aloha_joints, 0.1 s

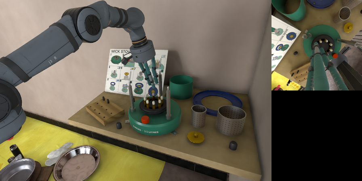R joints 0 9 63 39 -29 77 -21, 775 -121 182, 19 -14 -97, -14 -98 12, 24. Torso joints 812. Base. Camera 119 -401 523, 77 45 -46, 45 -89 -11
[-0.002, 0.157, 1.107, 0.688, -0.502, 1.339, -0.360, 0.19, 0.812, 0.000, 0.000, 0.000]

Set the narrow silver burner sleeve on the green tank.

[0.002, 0.156, 1.111, 0.683, -0.501, 1.341, -0.364, 0.19, 0.812, 0.000, -0.004, 0.000]
